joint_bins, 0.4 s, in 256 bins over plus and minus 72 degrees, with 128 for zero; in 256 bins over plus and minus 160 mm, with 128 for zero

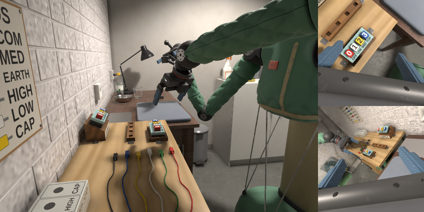R joints 19 29 34 131 -90 92 6, 583 -422 301, 64 73 -23, 63 -68 -38, 110. L joints 108 44 -111 117 -82 41 -1, 717 34 149, 19 -55 -81, -95 -33 -1, 110. Torso joints 571. Base. Camera 947 764 320, -25 -94 -25, -97 26 -2

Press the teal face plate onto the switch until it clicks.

done
